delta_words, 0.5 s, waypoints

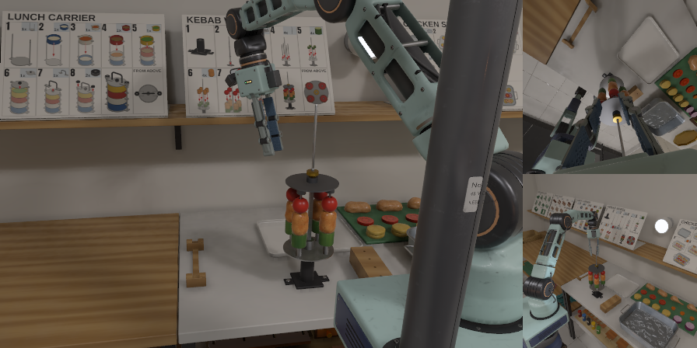R 29 260 974, 24 97 -11, 42 0 91, 40. Base. Camera 603, 0 32 95, 100 -1 0

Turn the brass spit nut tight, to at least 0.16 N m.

done
